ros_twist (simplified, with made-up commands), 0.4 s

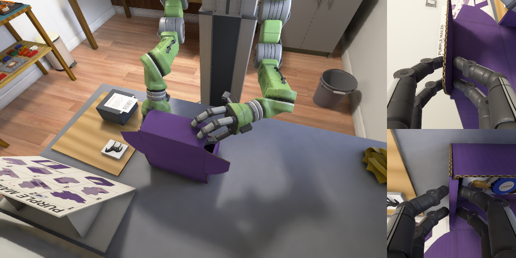R 572 -104 70, 41 0 -91, 0 100 0, 10, tips 19 -11 147, 18 15 146, -18 14 147, -18 -12 147. L 612 67 218, 64 -77 -6, -10 0 -100, 9, tips 19 10 145, 18 -15 147, -18 -12 146, -18 11 146. Base. Camera 896 163 645, -55 -21 -81, -30 95 -4

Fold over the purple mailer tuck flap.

right_twist: {linear: {x: 0.001, y: 0.000, z: -0.001}, angular: {x: 0.00, y: 0.00, z: 0.00}}
right_gripper: {position: 0.031}
right_thumb: {thumb_x: 0.000, thumb_y: -0.027, thumb_z: 0.000}
right_index: {index_x: 0.000, index_y: 0.020, index_z: 0.001}
right_middle: {middle_x: 0.000, middle_y: 0.024, middle_z: -0.001}
right_ring: {ring_x: 0.000, ring_y: -0.026, ring_z: 0.001}
left_twist: {linear: {x: 0.006, y: 0.000, z: 0.029}, angular: {x: 0.02, y: 0.65, z: 0.01}}
left_gripper: {position: 0.029}
left_thumb: {thumb_x: 0.000, thumb_y: 0.013, thumb_z: 0.001}
left_index: {index_x: 0.000, index_y: -0.011, index_z: 0.000}
left_middle: {middle_x: 0.000, middle_y: -0.005, middle_z: 0.003}
left_ring: {ring_x: 0.000, ring_y: 0.009, ring_z: 0.001}
cmd_vel: {linear: {x: 0.000, y: 0.000}, angular: {z: 0.000}}
